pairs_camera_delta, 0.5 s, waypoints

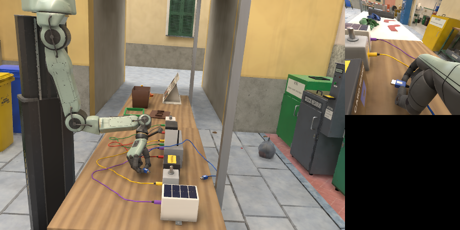R -139 278 1354, 26 96 5, -56 19 -81, 3, tips 23 40 128, 24 71 130, 8 53 77, -14 51 68. Base. Camera 697, 7 -95 -29

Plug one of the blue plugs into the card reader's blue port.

position x=+16 y=-9 z=+0 rotation rx=+1.6 ry=-25.5 rz=-8.2 grip=-3 thumb thumb_x=+2 thumb_y=+15 thumb_z=-7 index index_x=+3 index_y=-15 index_z=-8 middle middle_x=+0 middle_y=+0 middle_z=+0 ring ring_x=+0 ring_y=+0 ring_z=+0 | base forward=+0 left=+0 turn_left=+0.0
